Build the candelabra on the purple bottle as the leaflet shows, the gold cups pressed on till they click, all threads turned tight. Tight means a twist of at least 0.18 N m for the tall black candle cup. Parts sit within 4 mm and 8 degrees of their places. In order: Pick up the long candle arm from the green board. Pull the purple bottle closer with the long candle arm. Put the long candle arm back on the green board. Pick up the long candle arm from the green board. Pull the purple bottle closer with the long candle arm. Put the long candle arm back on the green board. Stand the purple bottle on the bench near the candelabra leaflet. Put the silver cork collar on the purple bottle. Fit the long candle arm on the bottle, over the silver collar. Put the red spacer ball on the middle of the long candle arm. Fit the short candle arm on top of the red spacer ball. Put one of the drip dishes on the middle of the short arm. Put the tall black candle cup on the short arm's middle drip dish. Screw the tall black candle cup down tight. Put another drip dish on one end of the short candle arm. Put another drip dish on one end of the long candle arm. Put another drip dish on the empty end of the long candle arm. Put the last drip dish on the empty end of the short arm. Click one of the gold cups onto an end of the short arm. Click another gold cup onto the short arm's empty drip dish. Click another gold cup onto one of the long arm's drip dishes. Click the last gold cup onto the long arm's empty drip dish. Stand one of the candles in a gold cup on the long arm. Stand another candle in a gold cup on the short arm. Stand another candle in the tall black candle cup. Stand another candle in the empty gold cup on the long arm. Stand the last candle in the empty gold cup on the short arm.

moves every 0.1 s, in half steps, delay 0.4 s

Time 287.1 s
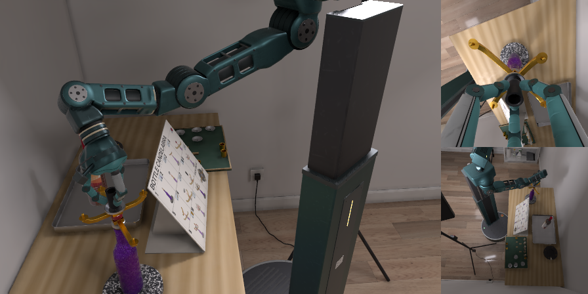C531 R436637421500600500432500573023t500481652i517510652m482511652e480586466

R502500500500614502500t500508497i492496496m509495496
R502500500500614502500i491495496m511494495
R502500500500602500500t500506498i493496497m507496497
R502500498500562500500t500502499i498499499m502499499
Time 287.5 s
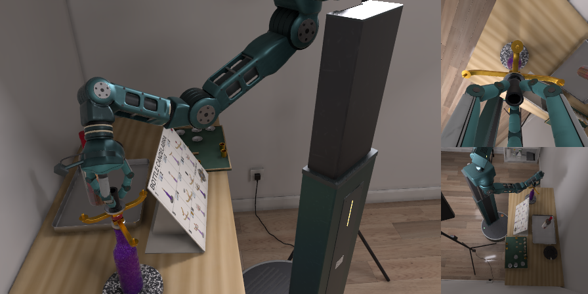C531 R436637421501600501495499600022t500481652i516509652m482510652e486603469

R502500498502512500500t500499500i501500500m499500500
R502500498502452500500t500498500i501501500m499501500
R502500500502408500500t500498500i501501500m498501500
R500500502500388500500
